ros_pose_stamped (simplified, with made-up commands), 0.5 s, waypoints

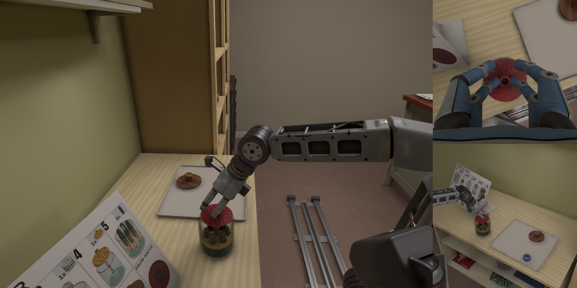R 719 161 158, 46 18 -87, 38 -93 1, 31, tips 18 -24 147, 18 23 147, -18 17 149, -18 -17 149. Base. Camera 271 539 626, 68 -60 -42, -67 -74 -3
pose: {position: {x: 0.7188, y: 0.1606, z: 0.1576}, orientation: {x: -0.948, y: -0.187, z: -0.253, w: 0.046}}
gripper: {position: 0.0310}
thumb: {thumb_x: 0.0184, thumb_y: -0.0236, thumb_z: 0.1467}
index: {index_x: 0.0184, index_y: 0.0234, index_z: 0.1466}
middle: {middle_x: -0.0184, middle_y: 0.0166, middle_z: 0.1488}
ring: {ring_x: -0.0184, ring_y: -0.0169, ring_z: 0.1487}
base: {forward: 0.0000, left: 0.0000, turn_left: 0.000}

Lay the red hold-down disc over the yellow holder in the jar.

pose: {position: {x: 0.7186, y: 0.1607, z: 0.1210}, orientation: {x: -0.948, y: -0.187, z: -0.253, w: 0.046}}
gripper: {position: 0.0306}
index: {index_x: 0.0184, index_y: 0.0235, index_z: 0.1466}
middle: {middle_x: -0.0184, middle_y: 0.0090, middle_z: 0.1465}
ring: {ring_x: -0.0184, ring_y: -0.0094, ring_z: 0.1466}
